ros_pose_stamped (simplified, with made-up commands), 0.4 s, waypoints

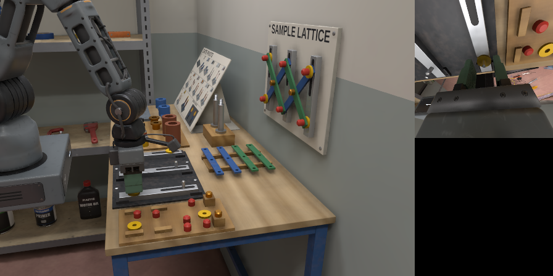R 342 -144 47, 0 0 -100, -5 -100 0, 36. Base. Camera 298 -921 440, 26 90 -34, 96 -28 0
pose: {position: {x: 0.3422, y: -0.1441, z: 0.0473}, orientation: {x: 1.000, y: -0.025, z: 0.002, w: 0.000}}
gripper: {position: 0.0363}
base: {forward: 0.0000, left: 0.0000, turn_left: 0.000}

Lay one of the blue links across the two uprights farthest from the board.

pose: {position: {x: 0.4042, y: -0.1101, z: 0.0773}, orientation: {x: 0.983, y: -0.186, z: 0.003, w: 0.001}}
gripper: {position: 0.0283}
